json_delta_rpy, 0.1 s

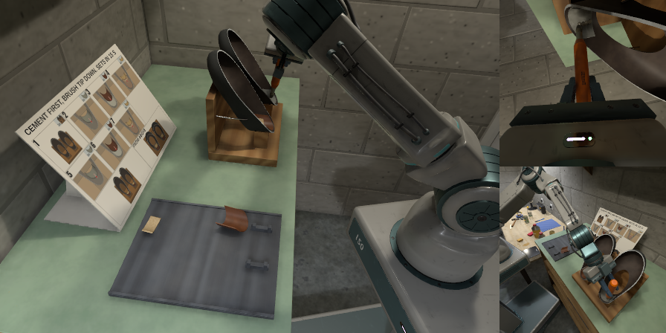R 203 -648 208, -11 -71 -70, 94 -31 16, 25. Camera 501 311 665, -17 -73 -66, -98 19 4

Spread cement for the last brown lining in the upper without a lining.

{"arm": {"position": {"x": -0.8, "y": 3.6, "z": -0.9}, "grip": 0.01}}
